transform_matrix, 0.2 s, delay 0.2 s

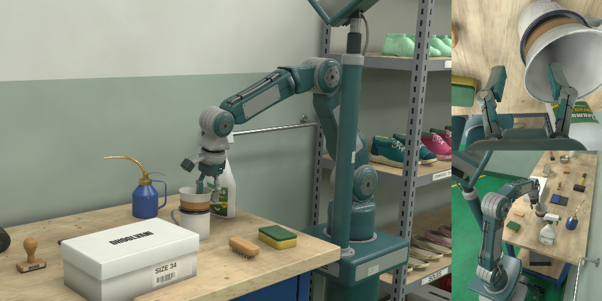R 106 513 123, 13 2 -99, 97 21 13, 42. Base. Camera -1034 1440 551, 74 -64 -20, -65 -76 3
matrix: -0.210 0.970 0.125 0.106 0.978 0.208 0.022 0.513 -0.004 0.127 -0.992 0.123; gripper: 0.042
base: 0.000 0.000 0.000

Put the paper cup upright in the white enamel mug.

matrix: -0.209 0.970 0.124 0.102 0.978 0.208 0.022 0.510 -0.004 0.126 -0.992 0.158
